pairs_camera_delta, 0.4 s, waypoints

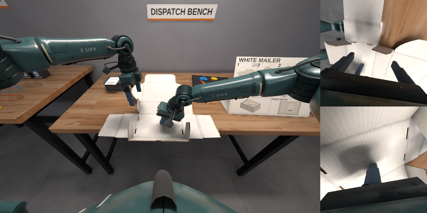R 11 76 537, -36 55 75, -93 -29 -23, 0. L -115 -51 502, 8 77 63, 10 -63 77, 108. Base. Head 1 40. Camera 1200, 0 -77 -64

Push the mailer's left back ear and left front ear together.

R: position x=-1 y=+11 z=+10 rotation rx=-0.1 ry=+0.5 rz=-0.5 | L: position x=-9 y=-9 z=+12 rotation rx=+1.1 ry=-5.5 rz=+1.4 grip=-1 | head pan=-0.1 tilt=+0.0
